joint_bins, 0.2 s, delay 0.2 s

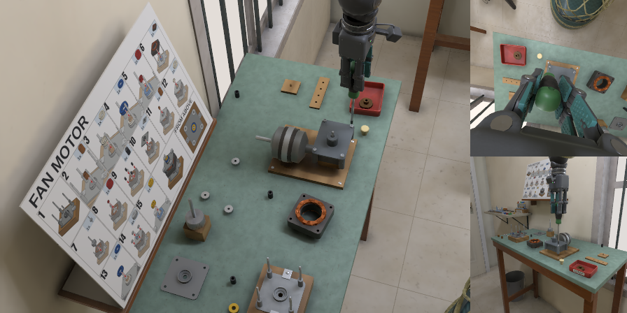R joints 105 50 77 121 -81 -85 75, 617 -163 256, -2 -2 -100, 9 100 -2, 31. Torso joints 718. Camera 446 786 1278, 27 -53 -80, -93 -34 -9

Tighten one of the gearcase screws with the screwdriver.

128 129 130 129 126 127 50 46 126
